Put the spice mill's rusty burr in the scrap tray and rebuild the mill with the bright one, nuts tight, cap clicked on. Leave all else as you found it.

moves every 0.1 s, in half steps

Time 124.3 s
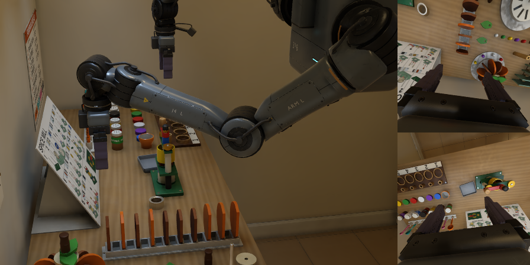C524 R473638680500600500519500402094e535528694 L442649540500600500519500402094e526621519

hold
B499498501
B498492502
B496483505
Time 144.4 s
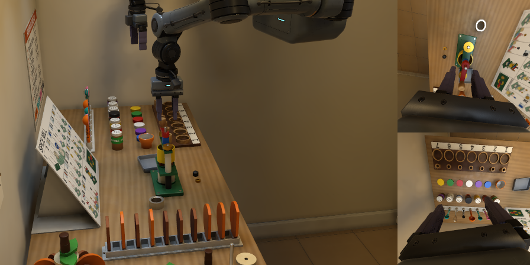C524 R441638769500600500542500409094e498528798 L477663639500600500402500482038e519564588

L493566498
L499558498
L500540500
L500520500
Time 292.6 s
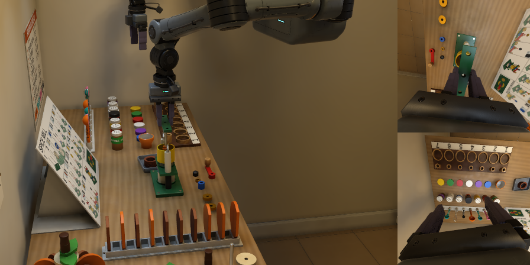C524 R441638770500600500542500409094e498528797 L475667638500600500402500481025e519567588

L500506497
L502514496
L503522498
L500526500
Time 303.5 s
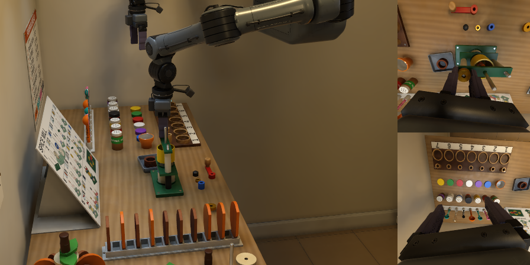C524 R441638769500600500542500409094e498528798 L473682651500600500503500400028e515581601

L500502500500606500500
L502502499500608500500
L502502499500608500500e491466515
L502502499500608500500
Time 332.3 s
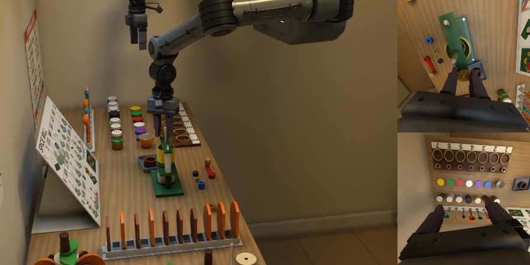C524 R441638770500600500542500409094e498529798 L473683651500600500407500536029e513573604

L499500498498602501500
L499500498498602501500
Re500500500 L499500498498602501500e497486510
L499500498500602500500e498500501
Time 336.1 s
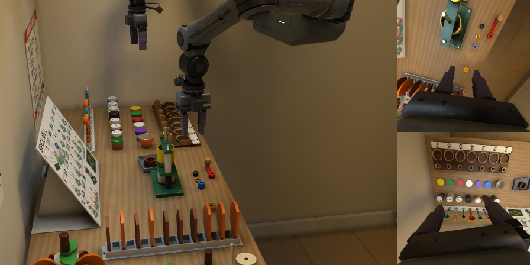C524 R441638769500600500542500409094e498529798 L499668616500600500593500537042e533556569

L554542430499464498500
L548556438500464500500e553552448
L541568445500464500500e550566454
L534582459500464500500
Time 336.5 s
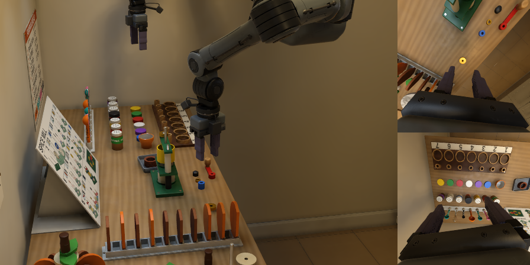C524 R441638769500600500542500409094e498529798 L509681603500600500579500561042e545566557

L522590470500466500500
L515596481500466500500
L509594488498466501500
L502582496498470501500e507570509
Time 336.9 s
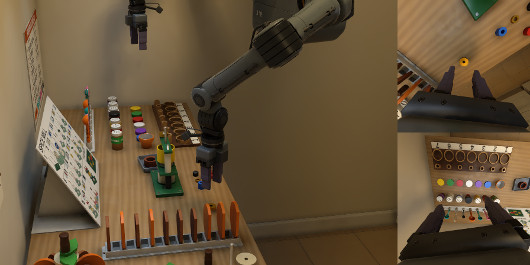C524 R441638769500600500542500409094e498528798 L512702599500600500560500580042e547581557

L500566500500476500500e512564509
L500540500
L498518501501496502500
L497506500
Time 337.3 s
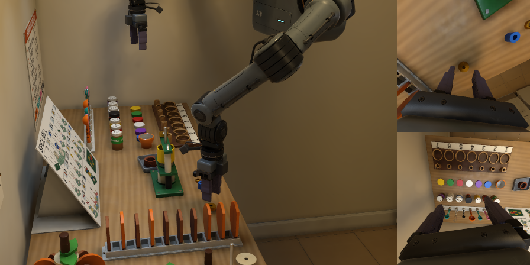C524 R441638770500600500542500409094e498528798 L512710599500600500553500585042e549590558

hold
L500500500
hold
L500502500
L500514500
L500528500
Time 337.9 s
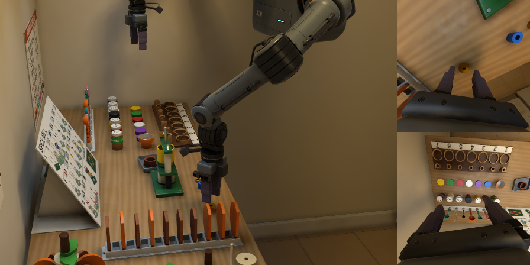C524 R441638769500600500542500409094e498528798 L512712599500600500553500585042e549591559

L500542500
L500546500
L501534502
L500518500
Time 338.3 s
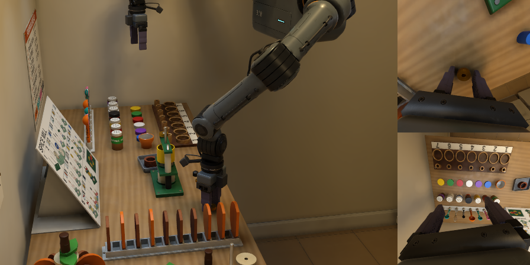C524 R441638770500600500542500409094e498528798 L512720599500600500553500585042e548597562

L500508500
hold
hold
L500498500500500500460
L499498498500500500460
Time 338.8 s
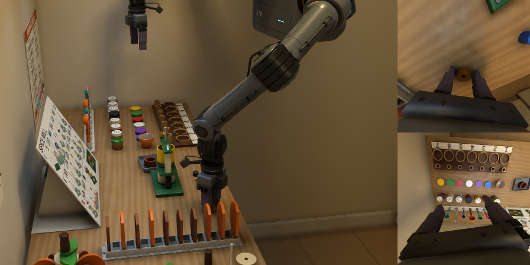C524 R441638770500600500542500409094e498528798 L512721599500600500553500585042e548597562

L499500498500500500460
hold
hold
L501500502500500500466
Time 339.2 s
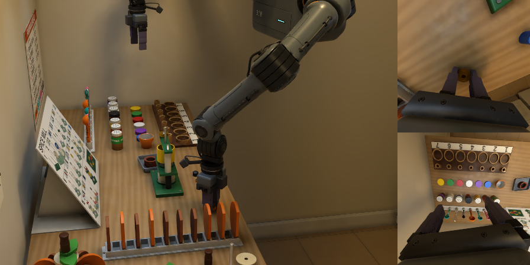C524 R441638770500600500542500409094e498528798 L512721599500600500553500585029e548597562

hold
hold
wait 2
L500486500
L500466500500498500500
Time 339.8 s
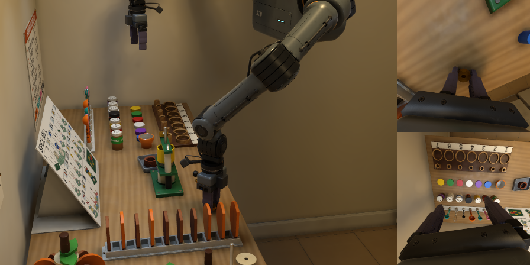C524 R441638770500600500542500409094e498528798 L512721599500600500553500585028e548597562

L499440498500488500500
L499420498500474500500
L496406501499468498500
L492400506499466498500e507448479
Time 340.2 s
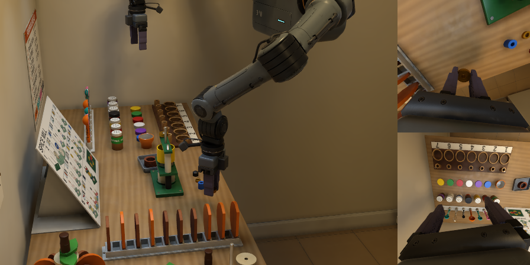C524 R441638769500600500542500409094e498528798 L511703599500600500539500592028e551588556

L484400512500464500500e499450488
L476404518500464500500e489456499
L464412528502464499500e475460510
L451422538502464499500
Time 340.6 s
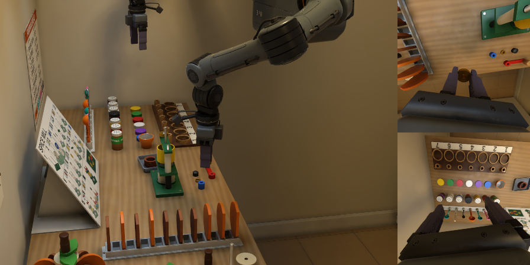C524 R441638769500600500542500409094e498528798 L506682604499600500512500599028e549578555

L440436547499464498500
L431452554499464498500
L423468560500464500500e431482558
L423480560500466500500e430478567
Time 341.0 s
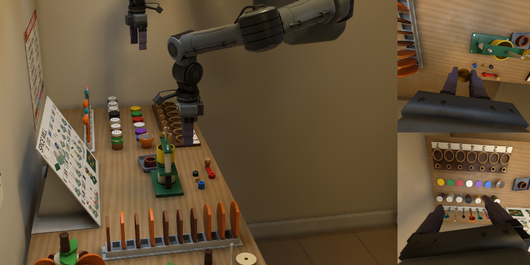C524 R441638770500600500542500409094e498529798 L491670615500600500484500599028e536573565

L431494554500470500500e441494564
L442508545500474503500e458508553
L462526529500478503500
L479536516501482502500
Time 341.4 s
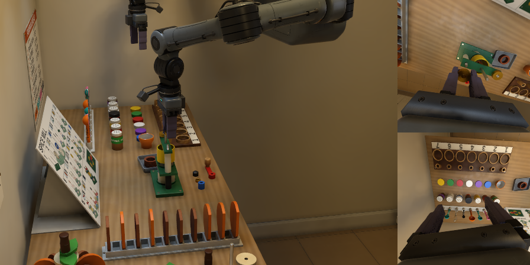C524 R441638770500600500542500409094e498528798 L478672625500600500464500593028e526574577

L494534505500490500500
L498518501500490500500
L499506498500454500500
L502502499500414500500
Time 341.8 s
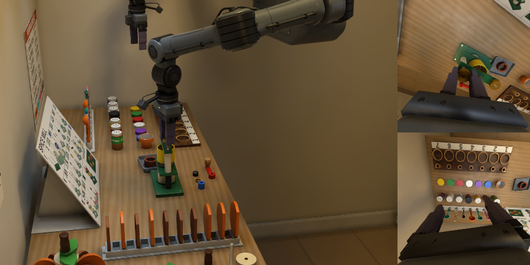C524 R441638770500600500542500409094e498529798 L477677626500600500446500584028e525579579

L502500499500396500500e505510496
L500500500500392500500e502500499
L497498500500392500500e498498501
L500500500500392500500e500500500
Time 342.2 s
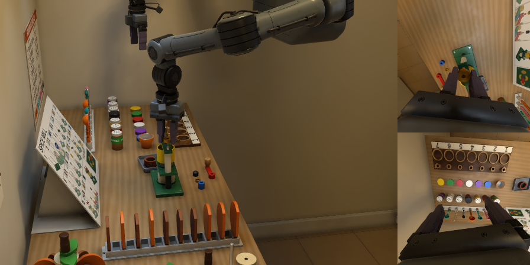C524 R441638769500600500542500409094e498529798 L477677626500600500404500529028e526580579

L500500500500392500500e500498500
L500500500500392500500e502500499
L498498501500392500500e500498500
L500498500500392500500e502500499
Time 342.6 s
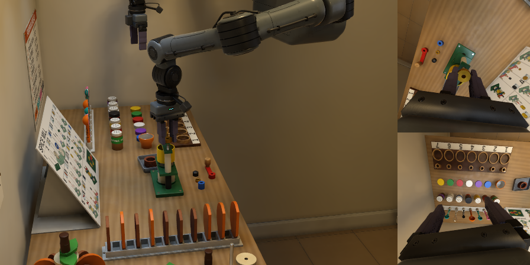C524 R441638770500600500542500409094e498529798 L477677626500600500414500449028e526580579

L500500500500392500500e502498499
L500502500502390499500e502500499
L500500500502392499500e500500500
L500498500500400500500e500500500
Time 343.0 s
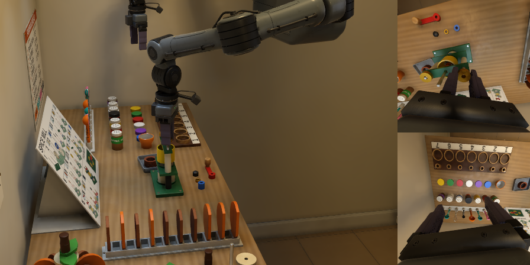C524 R441638770500600500542500409094e498528798 L477677626500600500490500400028e526580579

L500498500500438500500
L500500500500478500500
hold
hold
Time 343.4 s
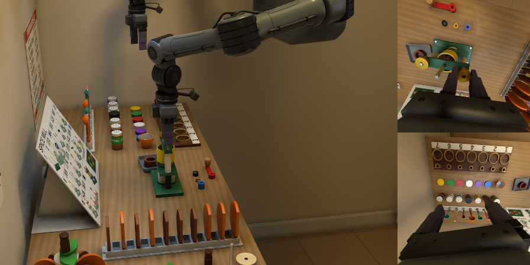C524 R441638770500600500542500409094e498528798 L477677626500600500519500402028e526581579

L501506502
L501512502
L501514502
L500510500
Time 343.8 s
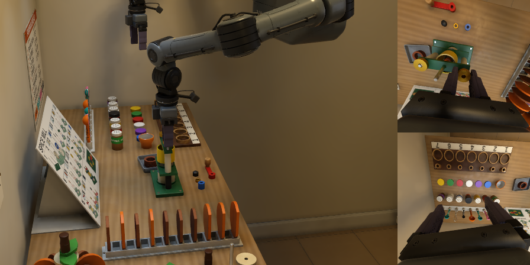C524 R441638770500600500542500409094e498528798 L478679626500600500518500402028e526582579

hold
L500500500
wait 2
L500506500
L500510500
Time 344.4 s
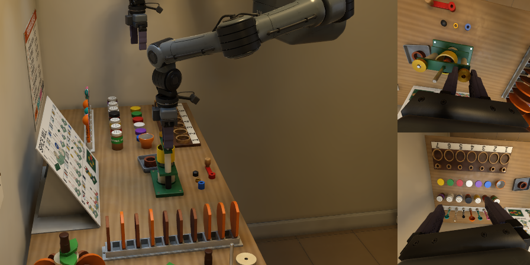C524 R441638769500600500542500409094e498528798 L478680626500600500518500402028e526583579

L500510500
L499510498500508500500
L500506500500546500500
L500502500500586500500e491472505
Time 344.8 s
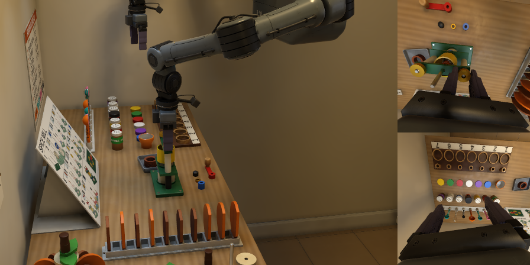C524 R441638769500600500542500409094e498528798 L478682626500600500503500400028e525583580

L500502500500606500500
L500502500498608501500
L500502500498608501500
L500502500500608500500e487464515
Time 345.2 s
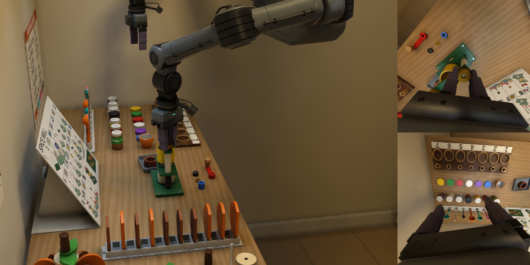C524 R441638769500600500542500409094e498529798 L478682626500600500429500429028e523576581

L500502500500608500500
L500502500498608501500
L500502500498608501500
L500502500500610500500e488468517
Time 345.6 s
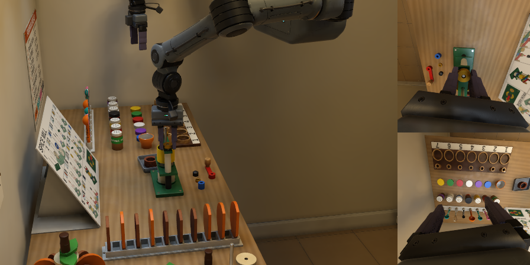C524 R441638769500600500542500409094e498528798 L478682626500600500400500505028e521569584

L500502500500610500500
L500502500498608501500e495486509
L500502500498608501500e498498504
L500502500500608500500e498496501
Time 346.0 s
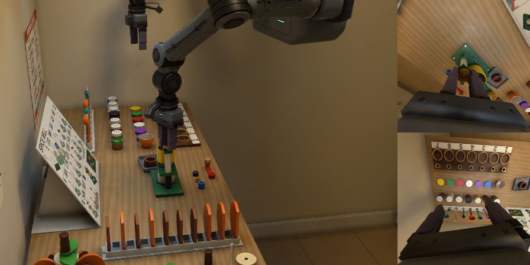C524 R441638769500600500542500409094e498528798 L477682626500600500437500577028e519565587

L500502500500608500500e500502500
L500502500500608500500e501504494
L500502500500608500500e500502500
L500502500500608500500e498496501
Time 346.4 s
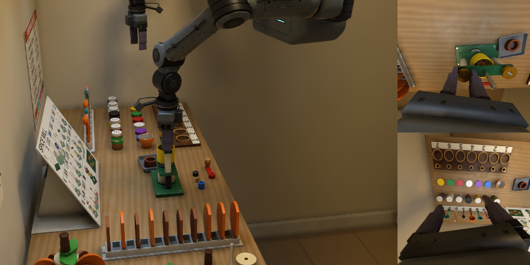C524 R441638769500600500542500409094e498528798 L477682626500600500504500600028e519565587

L500502500500610500500e500502497
L500502500500610500500e501504494
L500502500500608500500e498496501
L500502500500608500500e500502500
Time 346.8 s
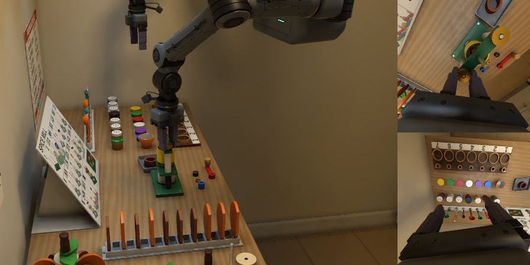C524 R441638769500600500542500409094e498528798 L477682626500600500583500555028e519564587

L500502500500608500500e500502497
L500502500500608500500e500502497
L500502500500608500500e500502500
L500502500500602500510
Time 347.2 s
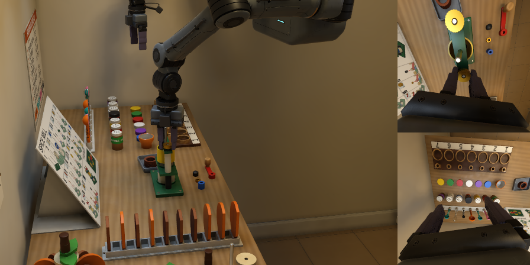C524 R441638769500600500542500409094e498529798 L478682626500600500597500476028e519564587

L500502500500564500500
hold
hold
hold
L500498500500500500500
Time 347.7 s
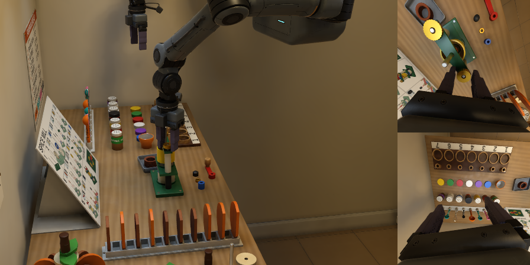C524 R441638770500600500542500409094e498529798 L478682626500600500587500450038e519563589

hold
hold
hold
L500500500500454500500
L500500500500408500500
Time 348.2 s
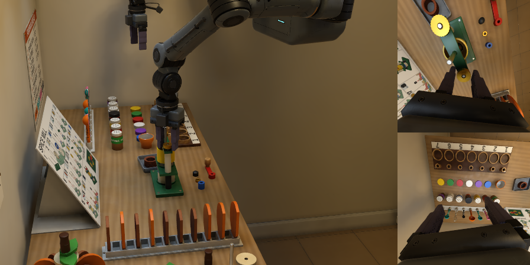C524 R441638770500600500542500409094e498529798 L478682626500600500596500472038e519564588

L500500500500392500500
L500500500500390500500
L500500500500392500500
L500500500500392500500
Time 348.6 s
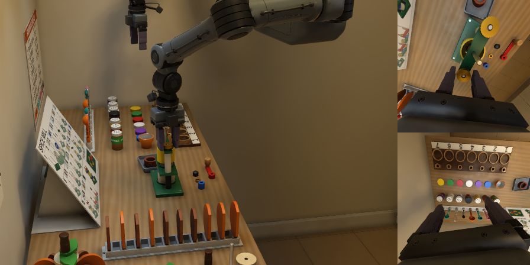C524 R441638769500600500542500409094e498529798 L478682626500600500585500552038e522571583

L500500500500392500500
L500502500500392500500
L500502500500392500500
L499500498500392500500
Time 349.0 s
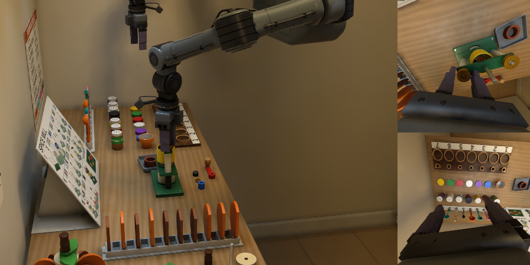C524 R441638770500600500542500409094e498529798 L478682626500600500518500598038e524579580

L500500500500392500500
L500500500500392500500
L500500500500392500500e508520497
L500500500500390500500
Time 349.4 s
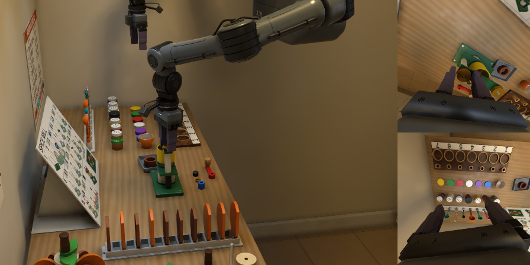C524 R441638769500600500542500409094e498528798 L478682626500600500439500580038e526585579

L500500500500392500500e500508503
L500500500500392500500e494494505
L498500501500392500500e497494502
L501500502502392499500e498498501
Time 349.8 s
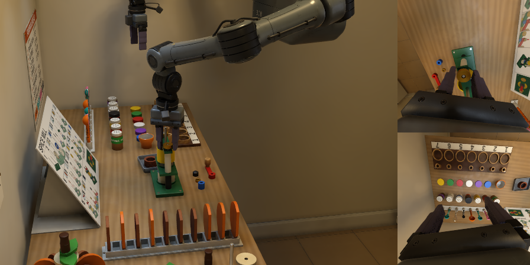C524 R441638769500600500542500409094e498528798 L477682626500600500402500519038e526586579

L500498500500392500500e500502500
L499498498500390500500e500500500
L500500500500392500500e500502500
L500500500500392500500e500500500
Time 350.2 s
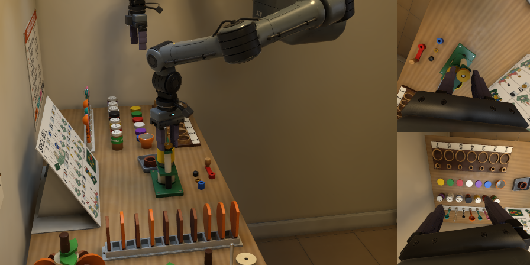C524 R441638769500600500542500409094e498528798 L477682626500600500427500432038e526586579

L501500502500392500500e502500499
L500500500500392500500e498494501
L500502500502390499500
L500500500500398500500e504514499
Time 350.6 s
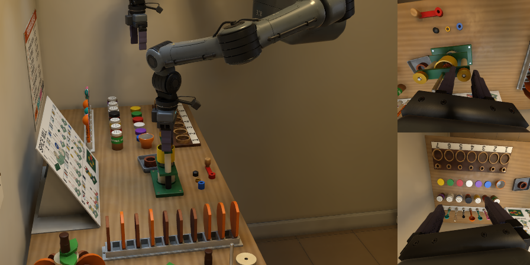C524 R441638770500600500542500409094e498528798 L477682626500600500501500400038e527586579

L502500499500438500500
L498498501500480500500
L500500500
L501500502500500500462
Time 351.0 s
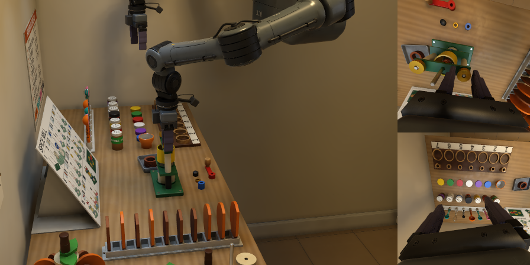C524 R441638770500600500542500409094e498528798 L477682626500600500519500402038e527587579

hold
hold
hold
hold
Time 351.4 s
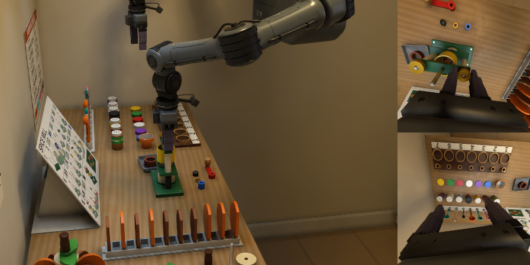C524 R441638769500600500542500409094e498528798 L478682626500600500519500402029e527588579

hold
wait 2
L500500500500548500500
L500500500500594500500
L500500500500606500500e491470502
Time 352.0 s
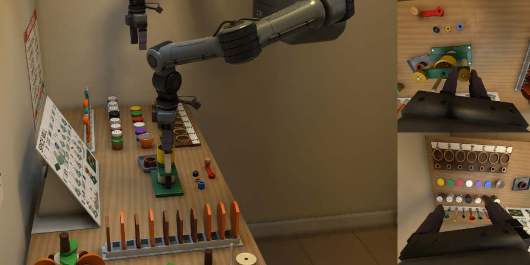C524 R441638769500600500542500409094e498528798 L478682626500600500483500401029e526586579

L500500500500608500500
L500500500500608500500
L500500500500608500500
L500500500500608500500e491468507
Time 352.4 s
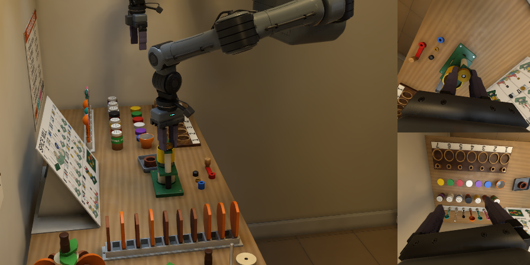C524 R441638769500600500542500409094e498529798 L478682626500600500416500445029e524579580

L500500500500610500500
L500500500500608500500
L500500500500608500500e488466514
L500500500500610500500
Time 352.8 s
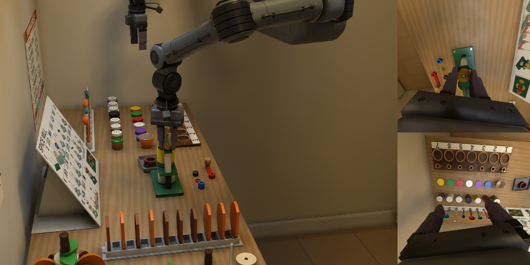C524 R441638769500600500542500409094e498528798 L478682626500600500403500525029e522572583

L500500500500608500500
L500500500500608500500e488466517
L500500500500608500500
L500500500498608501500e495482509
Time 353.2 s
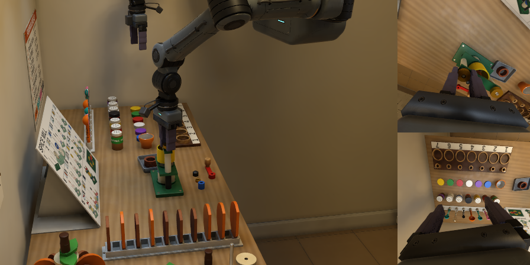C524 R441638769500600500542500409094e498529798 L477682626500600500445500584029e520565587

L500500500500608500500e500502497
L500500500500608500500e500500497
L500500500500608500500e498496504
L500500500500610500500e500502500
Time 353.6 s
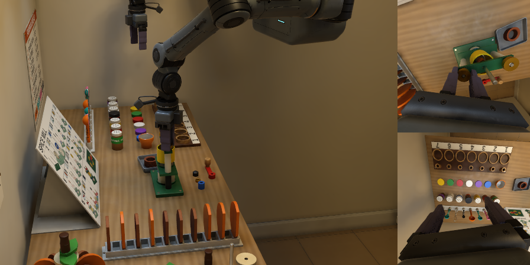C524 R441638770500600500542500409094e498528798 L477682626500600500535500594029e519564587

L500500500500610500500e501502494
L500500500500608500500e498494504
L500500500500608500500e498496501
L500500500500608500500e500502497
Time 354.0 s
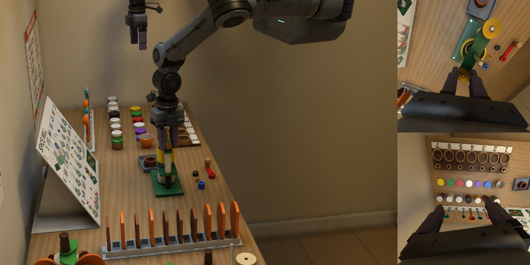C524 R441638770500600500542500409094e498528798 L478682626500600500593500537029e519564587

L500500500500608500500e500500497
L500500500500610500500e500500500
L500500500500602500510
L500500500500562500509
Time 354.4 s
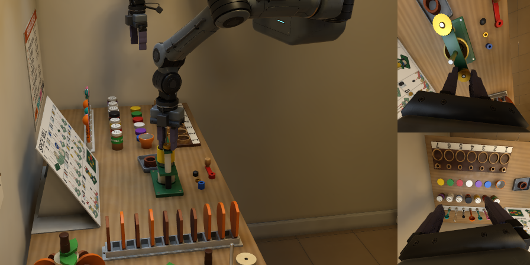C524 R441638769500600500542500409094e498529798 L478682626500600500591500458029e519564588

L500500500500522500500
hold
hold
hold
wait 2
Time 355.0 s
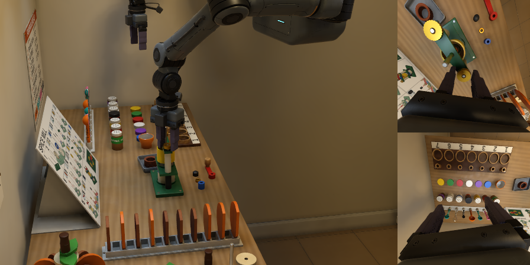C524 R441638770500600500542500409094e498529798 L478682626500600500586500450038e519563589

L500500500500452500500
L500500500500406500500
L500502500500394500500
L499502498500392500500
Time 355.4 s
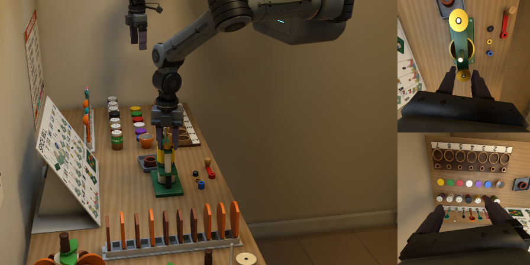C524 R441638769500600500542500409094e498529798 L478682626500600500600500503038e520568585

L499500498500392500500
L500500500500392500500
L501500502500392500500
L500500500500390500500
